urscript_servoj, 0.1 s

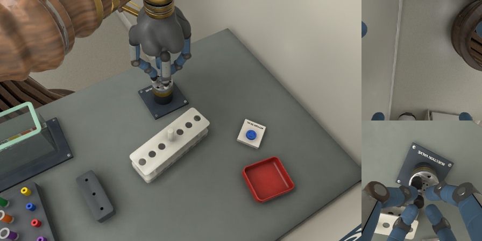R joints 40 106 -99 111 102 -76 53, 625 -128 133, 0 0 -100, 97 26 -1, 23, tips 0 -21 179, 21 0 179, 0 21 179, -21 0 179. L joints -103 -66 103 136 82 -115 144, 467 357 110, 0 0 -100, 0 -100 0, 195, tips 0 110 179, 110 0 179, 0 -110 179, -110 0 179. Torso joints 263. Base. Camera 688 -595 688, -1 50 -86, 100 6 2
servoj([0.7019, 1.8563, -1.7298, 1.9452, 1.7859, -1.3254, 0.9303]) # right
rq_move(225) # right
set_thumb([0.000, -0.021, 0.179]) # right
set_index([0.021, 0.000, 0.179]) # right
set_middle([0.000, 0.021, 0.179]) # right
set_ring([-0.021, 0.000, 0.179]) # right
servoj([-1.7897, -1.1583, 1.8015, 2.3750, 1.4282, -2.0145, 2.5125]) # left
rq_move(0) # left
set_thumb([0.000, 0.110, 0.179]) # left
set_index([0.110, 0.000, 0.179]) # left
set_middle([0.000, -0.110, 0.179]) # left
set_ring([-0.110, 0.000, 0.179]) # left
set_torso([0.263])
set_base([0.000, 0.000, 0.0000])

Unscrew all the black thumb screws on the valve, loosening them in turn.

servoj([0.6805, 1.8834, -1.7533, 1.9430, 1.8084, -1.2867, 1.3295]) # right
set_thumb([0.000, -0.022, 0.178]) # right
servoj([-1.7898, -1.1587, 1.8024, 2.3750, 1.4291, -2.0146, 2.5128]) # left
set_base([0.000, 0.000, -0.0001])
